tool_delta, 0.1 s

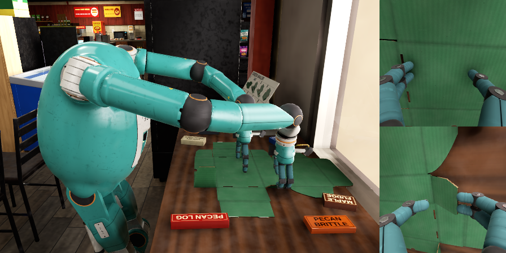R 287 476 862, 2 98 19, -4 19 -98, 46, tips 0 -32 130, 12 31 130, -12 31 130. L 205 508 1070, 1 100 -1, -3 -1 -100, 103, tips 0 57 146, 12 -62 146, -12 -64 146. Base. Camera 527, 0 32 95, 100 1 0

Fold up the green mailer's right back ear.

R502518520506499500494t500500500i500495500m500493499 L499498519502499500506t500505500i500499500m500501501 B500500500
